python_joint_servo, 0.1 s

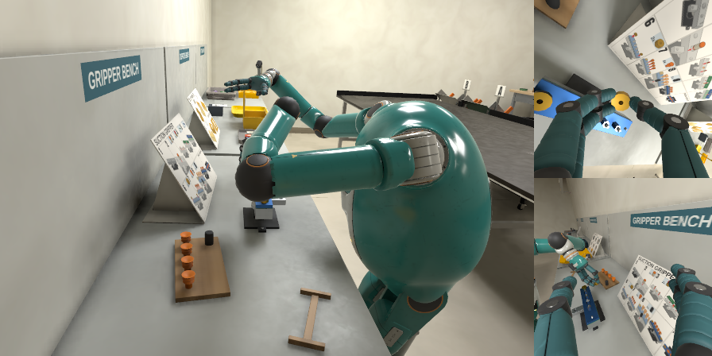R joints 53 59 9 79 -54 85 -140, 523 -285 379, 24 96 -13, 97 -24 3, 126, tips 0 -75 146, 12 74 147, -12 74 147. L joints 85 41 -52 124 -121 95 54, 450 1 181, 50 -25 -83, 64 -53 55, 17, tips 0 17 145, 12 -18 146, -12 -17 146. Torso joints 469. Base. Camera 222 1000 536, 15 -93 -35, -98 -18 5
right.servo_j([0.933, 1.025, 0.165, 1.376, -0.938, 1.486, -2.439])
right.gripper.move(0.126)
right.move_thumb(0.000, -0.075, 0.146)
right.move_index(0.012, 0.074, 0.147)
right.move_middle(-0.012, 0.074, 0.147)
left.servo_j([1.475, 0.712, -0.910, 2.161, -2.119, 1.656, 0.950])
left.gripper.move(0.017)
left.move_thumb(0.000, 0.017, 0.145)
left.move_index(0.012, -0.018, 0.146)
left.move_middle(-0.012, -0.017, 0.146)
torso.move(0.469)
base.move(0.000, 0.000, 0.000)

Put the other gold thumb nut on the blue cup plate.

right.servo_j([0.934, 1.027, 0.167, 1.378, -0.937, 1.485, -2.438])
left.servo_j([1.596, 0.524, -0.913, 1.900, -1.939, 1.727, 1.146])
left.gripper.move(0.002)
left.move_thumb(0.000, 0.008, 0.142)
left.move_index(0.012, -0.012, 0.144)
left.move_middle(-0.012, -0.010, 0.144)
